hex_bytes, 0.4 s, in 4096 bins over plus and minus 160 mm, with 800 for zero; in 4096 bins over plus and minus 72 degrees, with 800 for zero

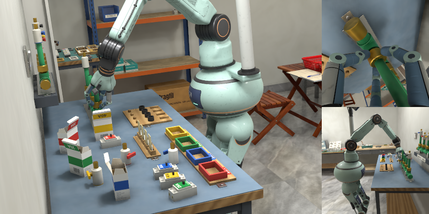R -285 477 1612, -35 87 34, -63 -49 60, 33, tips 0 -20 144, 23 7 144, -24 16 148. Base. Camera 574, -2 30 95, 100 8 0

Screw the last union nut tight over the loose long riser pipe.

800800800800800800A6780074582689886E83277B84180F800800800
